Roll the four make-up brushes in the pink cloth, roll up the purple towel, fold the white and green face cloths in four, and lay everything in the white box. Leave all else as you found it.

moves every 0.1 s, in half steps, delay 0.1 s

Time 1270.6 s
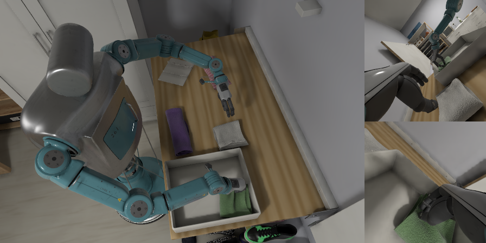C557 R531777335491600503599509514010t515535624i521560625m504560625e444712307 L533752422517588455479548585052t515487624i521420625m504420625e460708496

R498500501500500506500t500492501i500503501
R497502499t500491500i500504500m500504500
R497502499499500503500t500494500i500502500
R497502499t501493500i500504500m500504500
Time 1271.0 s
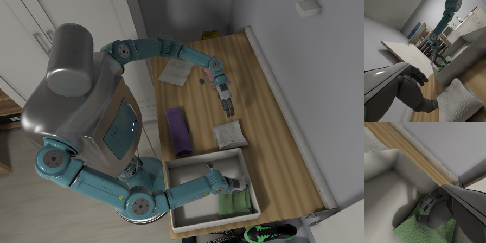C557 R530777335488599503598511514022t515527624i521564625m504564625e445712307 L533752422517588455479548585052t515487624i521420625m504420625e460708496

R497500499
R497500499501500502500t500498500i500504500m500504500
R496500499t500501500i500504500m500504500
Rt499500500i500504500m500504500
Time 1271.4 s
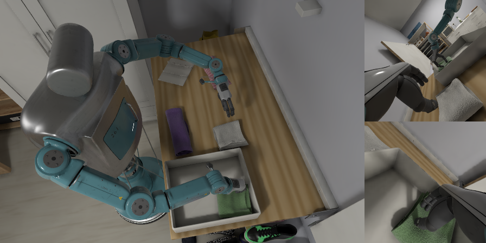C557 R529777335487599502598513514031t515522624i521568625m504568625e445712307 L533752422517588455479548585052t515487624i521420625m504420625e460708496

R496500499i500504500m500504500
R496500499t500498500i500504500m500504500
R495500498t500498500
R496498499t500496500i500504500m500504500
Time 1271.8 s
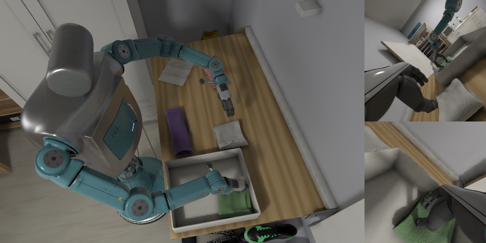C557 R529777335487599502598513514035t515522624i521572625m504572625e444712306 L533752422517588455479548585052t515487624i521420625m504420625e460708496

R496498499t500497500i500502500m500502500
Rt500497500i500503500m500503500
R497500499
hold
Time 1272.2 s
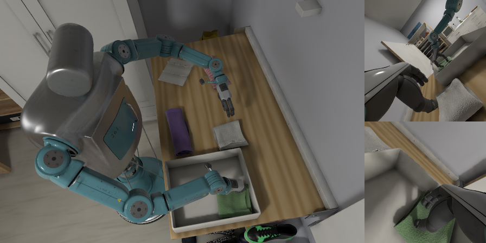C557 R528777335487599502598513513041t515519624i521575625m504575625e444712305 L533752422517588455479548585052t515487624i521420625m504420625e460708496

hold
hold
R500496500 L502510499
R500492500 L501520497
R500486500 L503532497497500499500
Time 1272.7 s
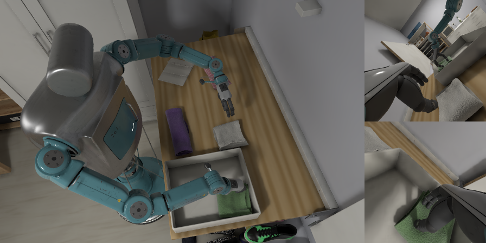C557 R528776335487599502598513513043t515518624i521576625m504576625e443712305 L533753422517588455479548585052t515487624i521420625m504420625e460709495

R500480500 L503538497
R500474500e503488486 L504540499497502499500
R500472500 L504536499
R499466496502498499500 L501532497
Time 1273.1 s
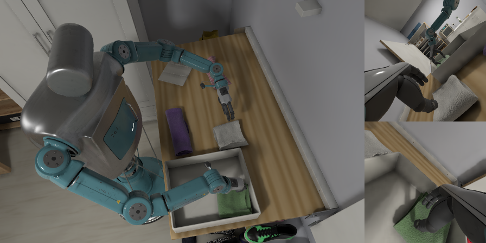C557 R528772335487599502598513513043t515518624i521576625m504576625e444710302 L533761421517587453480550584052t515487624i521420625m504420625e460714491

R495462491503494497500 L499530498
R488454485504492494500 L499530498
R484450478506490492500 L500528500
R482448473509486490500 L500526500
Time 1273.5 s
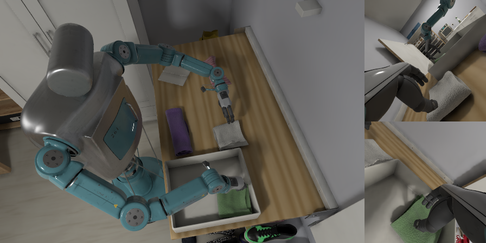C557 R526762332491599504598508519043t515518624i521576625m504576625e441709295 L533768421517587453480550584052t515487624i521420625m504420625e460717488

R480448469509484490500 L500522500502498499500
R478448468511484490500 L502520499
R476450468512484492500 L502520499
R476454468511486494500 L502518499
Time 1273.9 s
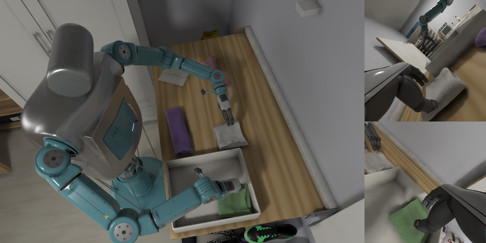C557 R522752326497599510596500529043t515518624i521576625m504576625e434708284 L534772421518587454479549585052t515487624i521420625m504420625e460719485

R478458469509488495500 L500514500
R479462471509488495500 L500512500
R477466472509488497500t500499500i500501500 L500512500
R475468471508488497500 L500512500
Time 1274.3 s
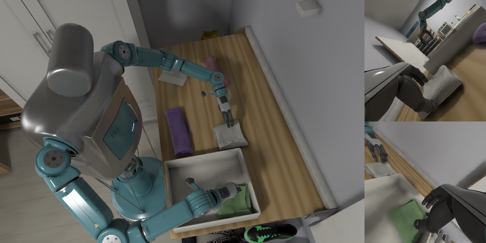C557 R517743320500598517592493538043t515518624i521576625m504576625e428705277 L534775421518587454479549585052t515487624i521420625m504420625e460720484

R475468471508488497500m500501500 L500512500
R475470471508490497500t500499500 L499510498
R474470469508490497500t500499500i500501500e473484473 L499510498503500501500
R472472470508490497500 L500510500
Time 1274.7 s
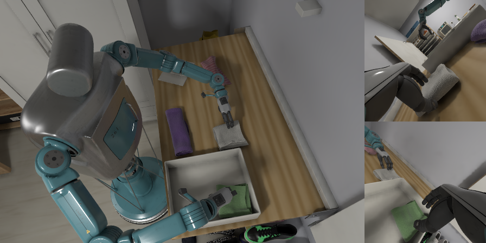C557 R512737314500598522589490544045t515517624i521577625m504577625e423703272 L534777421518587454479549585052t515487624i521420625m504420625e461721482

R472472470508490499500t500498500i500501500m500501500 L502508499
R470474468508488499500i500501500 L500508500
R470476468508488499500i500502500m500502500 L500506500
R469478467506490500500i500501500 L500506500
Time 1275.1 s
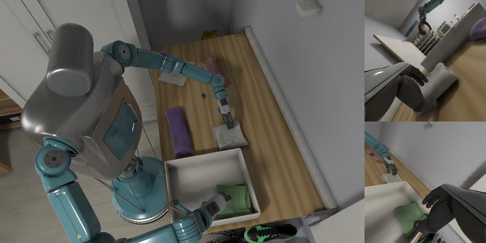C557 R506731308500596527585485551047t515516624i521578625m504578625e417701268 L534779421517587455479548585052t515487624i521420625m504420625e461722481

R470480468507490502500t500499500i500501500
R473486473505492502500 L500502500
R481490481504494501500
R488496491
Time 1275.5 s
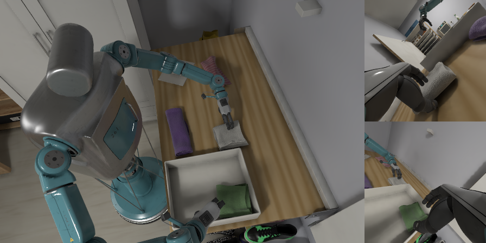C557 R500727302498595532582483555049t515515624i521579625m504579625e413700265 L534780421517587455479548585051t515486624i521420625m504420625e461722481

R497498497
hold
hold
hold
hold
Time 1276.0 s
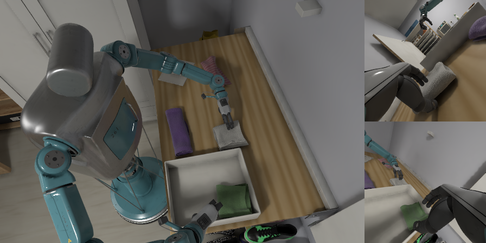C557 R499727301498595532581483556049t515515624i521579625m504579625e413699265 L534780421517588455479548585051t515486624i521420625m504420625e461722481

L499502498t500501500
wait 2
L499502498503500501500t500499500i500501500m500501500
L501504496507500502500t500498500i500502500m500502500
L502506495512500504500t501496500i500503500
L502506493514500503500t501492499i500506499m500503499e515482507
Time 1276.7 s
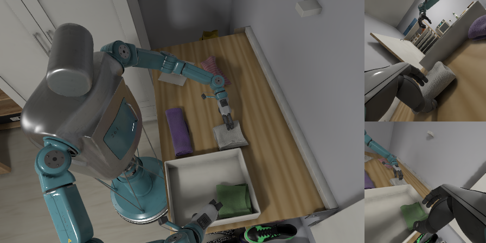C557 R499727301498595532581483556049t515515624i521579625m504579625e413699265 L534780420516590459479543587048t515484624i521422625m504421625e462721481

L502504495514500503500t501488499i500508499m500505499
L502502495511500502500t501491499i500506499
L501502496t501491499i500506500m500505500
L501502496t500492499i500506500m500505500
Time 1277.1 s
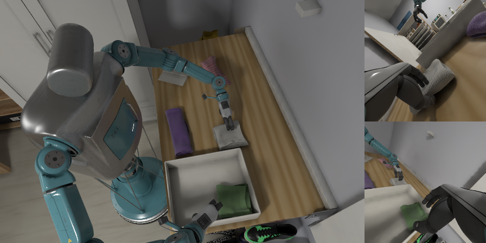C557 R499727301498595532581483556049t515515624i521579625m504579625e413700265 L534781419514593466478536591030t516473623i521429625m504426625e464718482

L501502496m500505500
L502500495498500501500t500495499i500505499m500505499
L502502495496500499500t500498500m500504500
Lt500500501i500502500
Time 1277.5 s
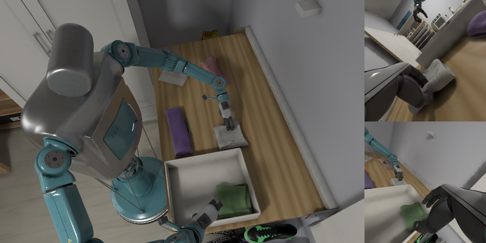C557 R499727301498595532581483556049t515515624i521579625m504579625e413700265 L534781418514593465478537590019t516467622i521435624m504432624e464719481

L501502496496500499500t500501501
L501502496495500498500t500499500i500502500m500502500
L501502496493500498500t500496499i500504500m500503500
L501502497493500498500t500495499
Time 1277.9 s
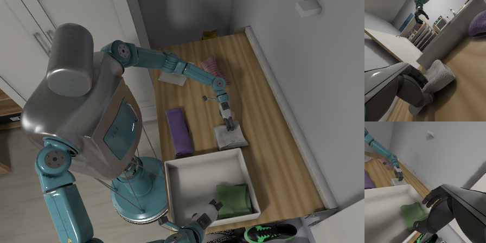C557 R499727301498595532581483556049t515515624i521579625m504579625e413700265 L534782418515591462478541589017t516467623i521437624m504434625e464720480

L501502497491500499500t500492498i500505499m500504499
L501502497490500497500t501492498i500506498m500504499
L501502497488502496500i500506498
L499504498488502496500
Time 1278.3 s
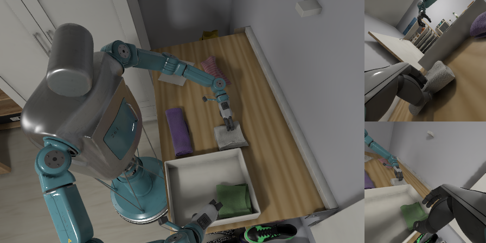C557 R499727301498595532581483556049t515515624i521579625m504579625e413700265 L535782417517588455480548586010t516463622i521439624m504438624e463722478

L499502498490500497500t500494499m500502500
L499502498493500498500
Lm500503499
L501502497498500501500t501494498i500507499m500504499
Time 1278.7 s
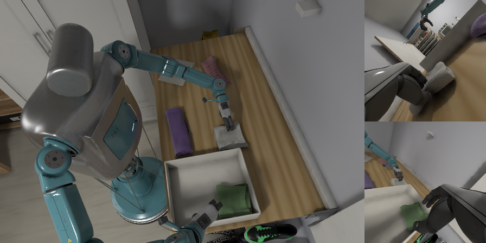C557 R499727301498595532581483556049t515515624i521579625m504579625e413700265 L535782416518585450481553583009t516463623i521439624m504438625e463724476

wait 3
Lt500492498
Li499507498m500503499
hold
Lt501491498m500504499
hold
L500502500t501491497
Lt501491497i500508497m500505498
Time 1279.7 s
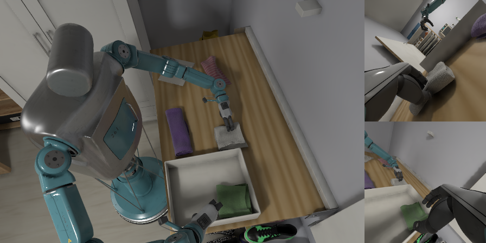C557 R499727301498595532581483556049t515515624i521579625m504579625e413700265 L535782416518585450480553583008t516463623i521440625m504439625e463724476

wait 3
L500498500
L500494500
L500494500
hold
hold
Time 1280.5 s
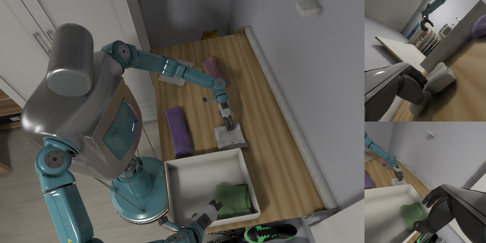C557 R499727301498595532581483556049t515515624i521579625m504579625e413700265 L535781416518585450481553583008t516463623i521440625m504439625e463723477

L500500500
hold
L499496498
L501488496504500501500
L504476492507500502500
L505466490510500503500
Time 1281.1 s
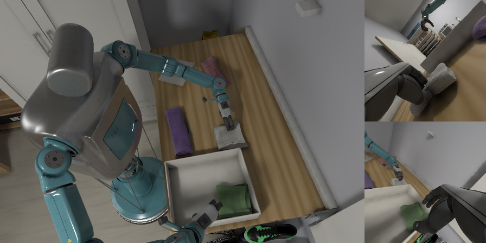C557 R499727301498595532581483556049t515515624i521579625m504579625e413700265 L535778416517586452480550584008t516463623i521440625m504440625e463722479

L505460490511498502500
L504458488511498502500
L504458488510500503500
L503460486510500503500
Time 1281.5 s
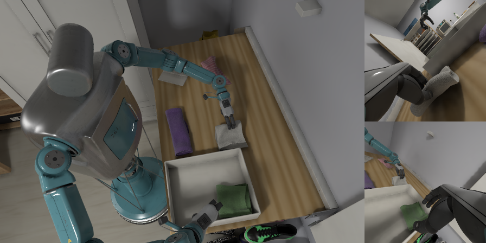C557 R499727301498595532581483556049t515515624i521579625m504579625e413700265 L536771414516590459479544587008t516463623i521440625m504440625e465717483

L504460488510500503500
L504460488510500503500
L503460486510500503500e521464512
L503458486510500503500e520464510
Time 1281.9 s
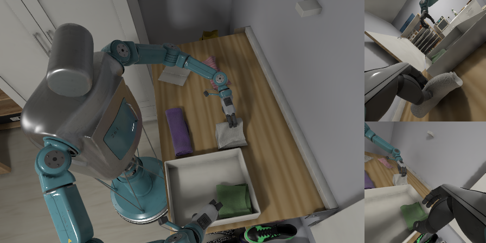C557 R499727301498595532581483556049t515515624i521579625m504579625e413700265 L536762411514593466478536591008t516463623i521440625m504440625e468710486

L505458485509500501500
L503460486509500501500
L503460486507498502500
L503460486505498502500
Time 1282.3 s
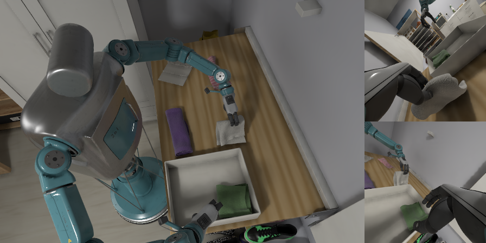C557 R499727301498595532581483556049t515515624i521579625m504579625e413700265 L537755409513595472477531592008t516463623i521441625m504440625e472705487

L501458485503496501500
L499458485503492501500
L499458485503486501500
L498456484501482502500
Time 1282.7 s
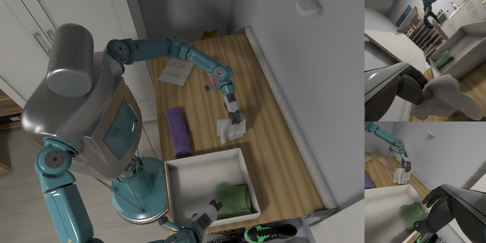C557 R499727301498595532581483556049t515515624i521579625m504579625e413700265 L537746406513596475472528592008t515463623i521441625m504440625e474700488

L496458482501480502500
L496460482501476504500
L495464480501476502500
L494470479501476502500
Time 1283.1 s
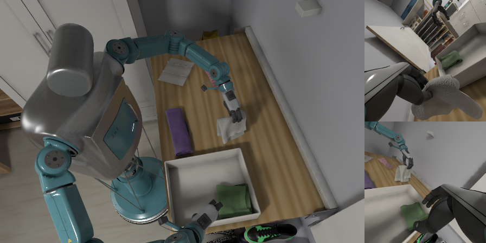C557 R499727301498595532581483556049t515515624i521579625m504579625e413700265 L537737402516596479456526586008t515464623i521441625m504440625e475696489

L494474477499476503500
L494478472499474503500
L495480468498474501500e510504481
L494480464498472501500e513508476
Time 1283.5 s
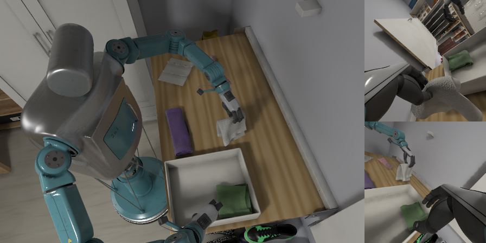C557 R499727301498595532581483556049t515515624i521579625m504579625e413699265 L536733397518597481443526578008t514464623i521441624m504440625e476697486

L493482462498470501500
L492484460498470501500
L491484458496470501500
L491486457496468499500
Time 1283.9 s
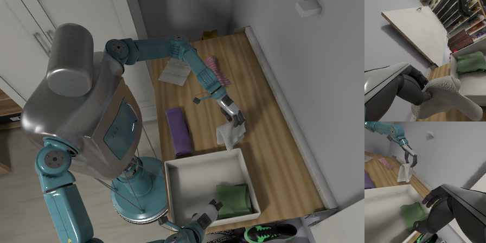C557 R500727301497595532581483556049t515515624i521579625m504579625e413700265 L534729389521596484428527564008t513464623i521441624m504440625e479700478

L490488455497468499500t503490497
L490490455498468501500
L489494457498468501500
L490496459500468500500
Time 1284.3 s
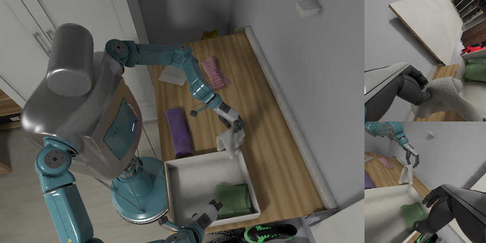C557 R499727301497595532581483556049t515515624i521579625m504579625e413699265 L533727380524596487415527546008t513464623i521441624m504440625e483705465

L490498459500470500500
L490500459500470500500
L490502459500470500500e508504427
L488502460502470499500e505500426
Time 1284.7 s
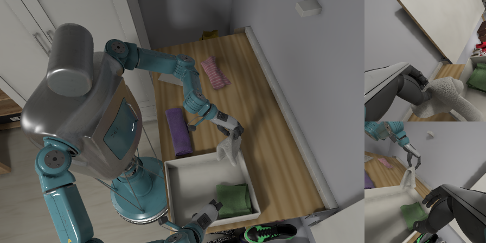C557 R499727301497595532581483556049t515515624i521579625m504579625e413700265 L531727372526596492407527526008t512464623i521441624m504440625e485707450

L490502459500470500500
L488504460500470500500
L488506460500470500500
L488506460501470502500
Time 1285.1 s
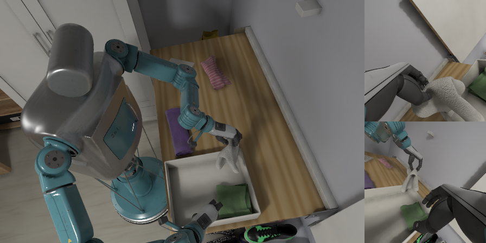C557 R499727301498595532581483556049t515515624i521579625m504579625e413700265 L528727364527596498404527505008t512464623i521442624m504440625e484708435

L489508464501472502500
L492506471500478500500
L494504483500486500500
R500500500 L497502492
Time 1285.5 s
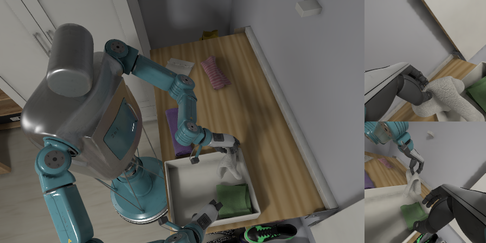C557 R499727301498595532581483556049t515515624i521579625m504579625e413700265 L526729357526596503404526488008t512464623i521442624m504440625e481707423

hold
hold
hold
hold
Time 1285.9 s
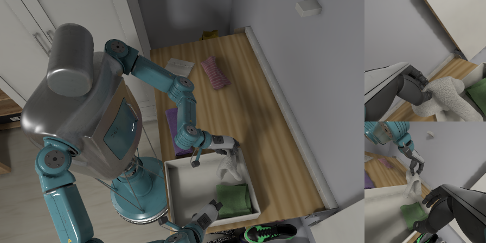C557 R499727301498595532581483556049t515515624i521579625m504579625e413700265 L526729357526597504404526487008t512464623i521442624m504440625e481707422

hold
hold
hold
hold
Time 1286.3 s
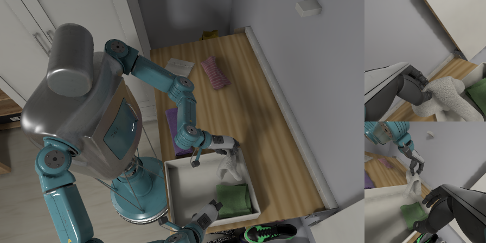C557 R499727301498595532581483556049t515515624i521579625m504579625e413700265 L526729357526597504404526487008t512464623i521442624m504440625e481707422

hold
hold
hold
hold
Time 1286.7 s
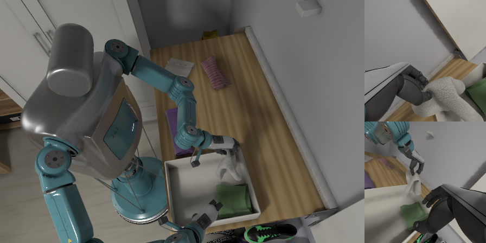C557 R499727301498595532581483556049t515515624i521579625m504579625e413700265 L526729357526597504404526487008t512464623i521442624m504440625e481707422

hold
hold
hold
hold
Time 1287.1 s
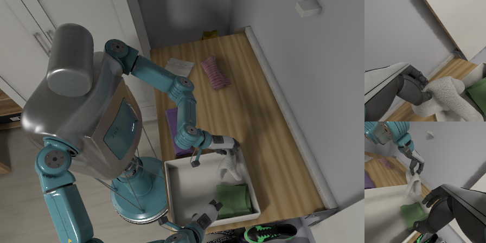C557 R499727301498595532581483556049t515515624i521579625m504579625e413700265 L526729357526597504404526487008t512464623i521442624m504440625e481707422

hold
hold
hold
hold
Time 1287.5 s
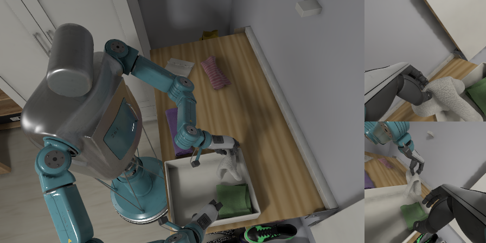C557 R499727301498595532581483556049t515515624i521579625m504579625e413700265 L526729357526597504404526487008t512464623i521442624m504440625e481707422

hold
L506494500499500498500
L515488501501500496500
L526482501500500494500
L534480501502500493500
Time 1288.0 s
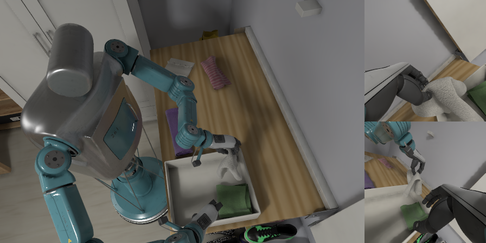C557 R499727301498595532581483556049t515515624i521579625m504579625e413700265 L529727357528596504405528487008t512464623i521442624m504440625e482706422

L536482500502500493500
L538486499500500494500
L539494503500500494500e510484503
L544498503
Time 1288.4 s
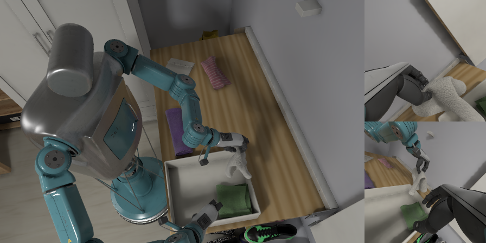C557 R499727301498595532581483556049t515515624i521579625m504579625e413700265 L537724357532595504406533487008t512464623i521442624m504440625e484702422

L546500505501500496500
L549500506501500496500
L549500506
L551500507499500496500
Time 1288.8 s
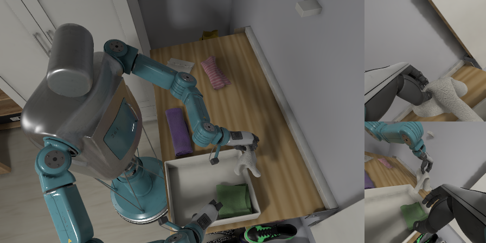C557 R499727301498595532581483556049t515515624i521579625m504579625e413700265 L549724358535594505407535487008t512464623i521442624m504440625e485700422

L549502506501500496500
L544502505501500496500
L537502504
L534504505
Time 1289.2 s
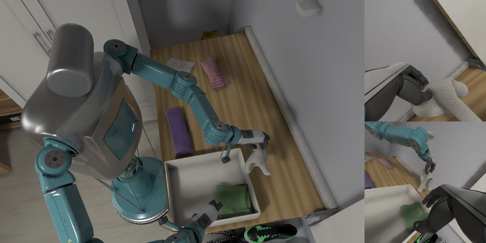C557 R499727301498595532581483556049t515515624i521579625m504579625e413700265 L557724359537593505408537487008t512464623i521442624m504440625e485697420

L525508504499500498500
L516512503
L509518501
L504522501
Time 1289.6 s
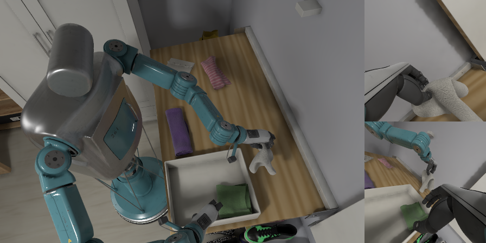C557 R499727301498595532581483556049t515515624i521579625m504579625e413700265 L561727360537593505408538487008t512463623i521442624m504440625e485697419

L502516499
hold
hold
hold
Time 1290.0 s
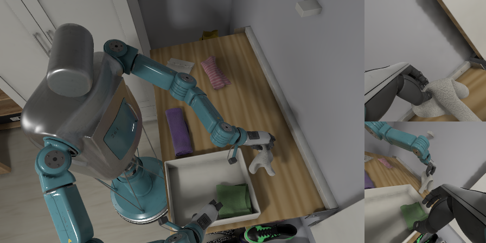C557 R499727301498595532581483556049t515515624i521579625m504579625e413700265 L561729360537593505408538487008t512463623i521442624m504440625e484698419

hold
hold
hold
hold
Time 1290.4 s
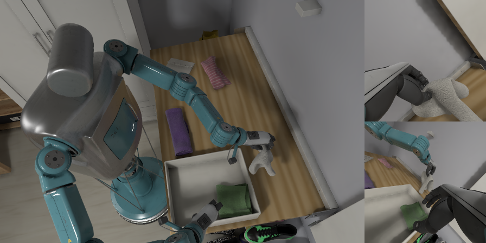C557 R499727301498595532581483556049t515515624i521579625m504579625e413700265 L561729360537593505408538487008t512463623i521442624m504440625e484698419

hold
L501500502498494501500
L499502503496488501500
L496504501494480500500e497484480
L496508501492474501500
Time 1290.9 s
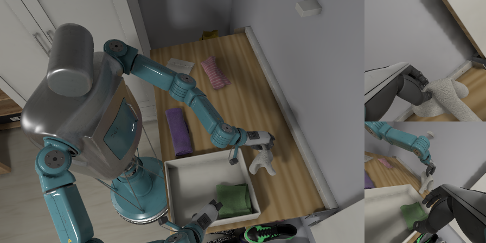C557 R499727301498595532581483556049t515515624i521579625m504579625e413700265 L561730360536593506410537477008t512464623i521442624m504440625e484697417

L496508501492474501500e494478470
L494510502492476501500e496480476
L494510502494480500500e495484480
L492512503494482500500e493492481
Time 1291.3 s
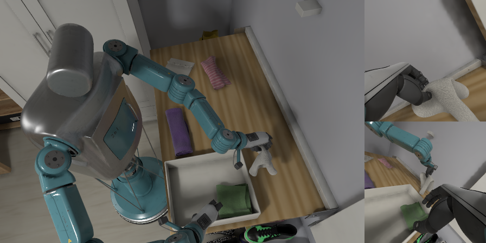C557 R499727301497595532581483556049t515515624i521579625m504579625e413700265 L560732361535594506414535462008t512464623i521442624m504440625e483693411

L492514503495486498500e493496486
L492514503495488498500e494498489
L492518501495490498500e495502491
L490522501496490499500e494504494
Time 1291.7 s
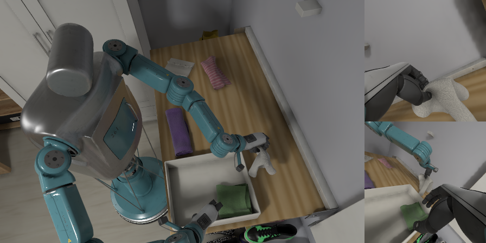C557 R499727301498595532581483556049t515515624i521579625m504579625e413700265 L558735361536593506419534453008t512464623i521442624m504440625e482693409

L490522501497492499500e494506496
L488520502497494499500e498506501
L486520503e500508506
L486516503500500500500e504506511
